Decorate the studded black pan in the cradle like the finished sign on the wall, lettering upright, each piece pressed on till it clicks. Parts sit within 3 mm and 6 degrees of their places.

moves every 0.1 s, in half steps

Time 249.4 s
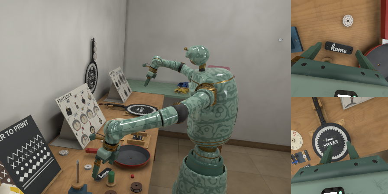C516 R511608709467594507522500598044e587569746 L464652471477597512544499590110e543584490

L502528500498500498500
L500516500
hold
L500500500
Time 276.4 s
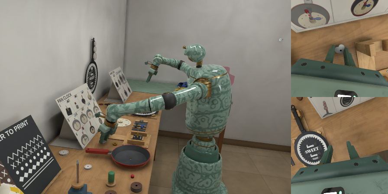C516 R515608748467594507522500598044e592569784 L451656545469593519553500585028e537586538

L507500467
L505500473
L504502481
L503502488
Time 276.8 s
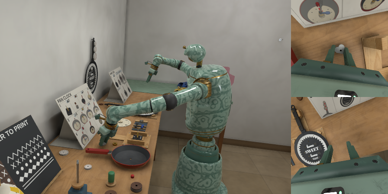C516 R515608748467594507522500598044e592569784 L452656540469593519553500585028e538586537

L502502496
L500500500
hold
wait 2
L500500500500500500520
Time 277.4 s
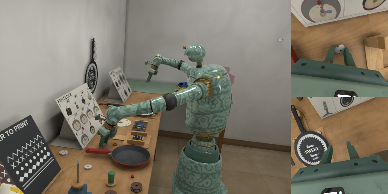C516 R515608748467594507522500598044e592569784 L452656539469593519553500585028e538587537

hold
hold
hold
L502498500500498500500
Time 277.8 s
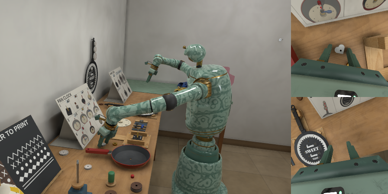C516 R515608748467594507522500598044e592569784 L452656539469593519553500585048e538587538

L500498500500490500500
L500498500500482500500
L502496500500474500500
L502496498500466500500
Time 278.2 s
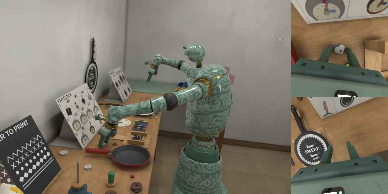C516 R515608748467594507522500598044e592569784 L452656539468593516544500590048e539586536

L500498498500464498500
L500498500498464498500
L500498500498464500500
L500498500500462500500
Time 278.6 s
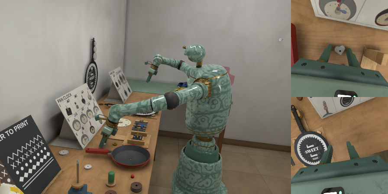C516 R515608748467594507522500598044e592569784 L452656539465594505515500599048e540584535

L502500498500462498500
L500500500500464498500
L500500500500468500500
L500500500500472500500
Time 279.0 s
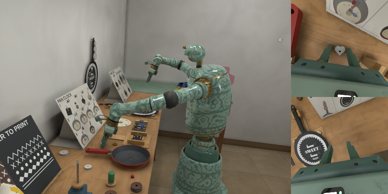C516 R515608748467594507522500598044e592569784 L451656539466594497490500600048e539583536

L500500500500480500500
L500500500500488500500
L502500500
L502500500500498500500
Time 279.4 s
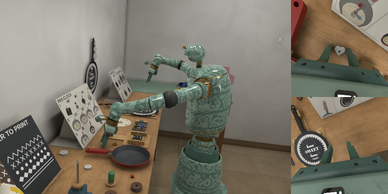C516 R515608748467594507522500598044e592569784 L451657539466594493477500597048e538583536

hold
hold
L502498500500500500479
hold
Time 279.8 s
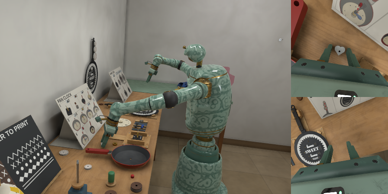C516 R515608748467594507522500598044e592569784 L452657539466594492477500597032e539583536

hold
hold
L500496500
L500484500
L500466502500502500500
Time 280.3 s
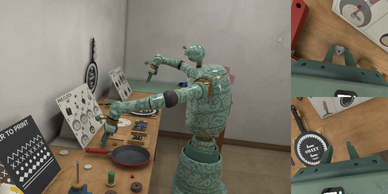C516 R515608748467594507522500598044e592569784 L451654539467594492477500597031e539582536

L503436508498504500500
L506412519500504500500e509452489
L510410541500506498500
L515424565500506498500
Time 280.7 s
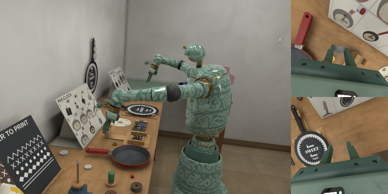C516 R515608748467594507522500598044e592569784 L453637546466594493481500598031e541573534

L519452587500506500500
L523476602500506500500
L525490608500506500500
L525498606500506500500
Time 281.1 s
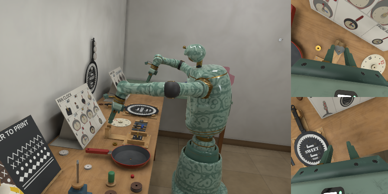C516 R515608748467594507522500598044e592569784 L458632568466594494485500599031e540569536

L525500608500506500500
L525500608502506500500
L525498606502508498500e468490541
L525498608500508498500e467488548
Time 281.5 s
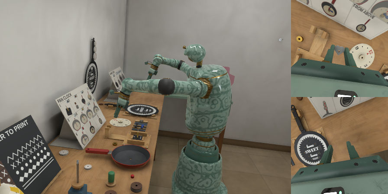C516 R515608748467594507522500598044e592569784 L463632592466594496490500600031e534567543

L525498608500506500500e467490552
L523500608502506500500e468492556
L523500606502506500500
L525498606500506500500
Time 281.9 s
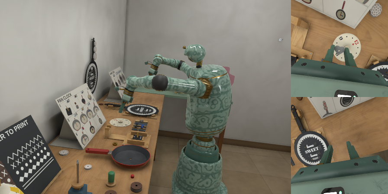C516 R515608748467594507522500598044e592569784 L468632615466594498494500600031e526566556

L525498606500506502500
L525498608500506500500
L525500608500506500500
L525500608502508500500
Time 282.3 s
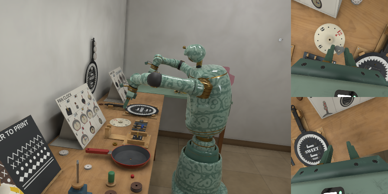C516 R515608748467594507522500598044e592569784 L473632640466594499499501600031e520565573

L525498606502508500500
L525498606500506500500
L525498608500506500500
L523500606502506502500
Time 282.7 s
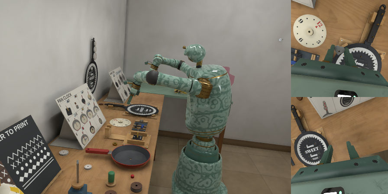C516 R515608748467594507522500598044e592569784 L479632663466594501504501600031e518566593

L523500606502506502500
L525504604500506500500
L524522600500508500500
L521542588502508502500
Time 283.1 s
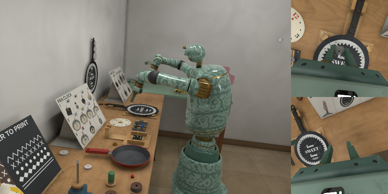C516 R515608748467594507522500598044e592569784 L483635684467594502508501600031e522570614

L512560561502506502500
L507568533
L503556514502504502500
L500534504
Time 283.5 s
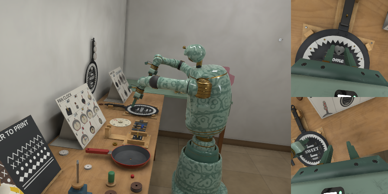C516 R515608748467594507522500598044e592569784 L485648693466594504512500599031e525580624

L498514498
L500504498
hold
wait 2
L502504498
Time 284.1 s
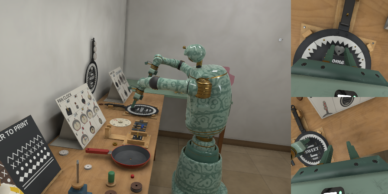C516 R515608748467594507522500598044e592569785 L485650693466594504512500599031e526581624

L502508498500498500500
L500510498
L500510500
L502510500
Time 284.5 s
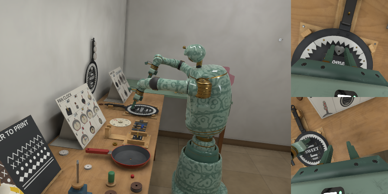C516 R515608748467594507522500598044e592569785 L485652693466594504511500599031e526582624

L502508500
L502508500
L500508500
hold
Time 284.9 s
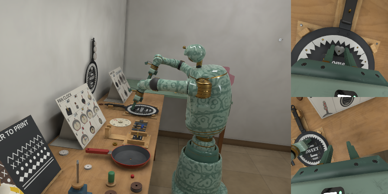C516 R515608748467594507522500598044e592569785 L485654693466594504511500599031e526584625

hold
hold
L500500498500500500510
L500500498500500500505
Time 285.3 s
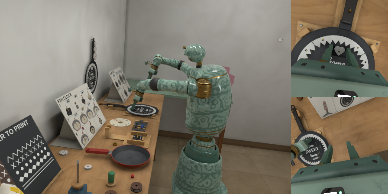C516 R515608748467594507522500598044e592569785 L485654693466594504511500599041e526584624

hold
L502498500
L502494500
L500488500
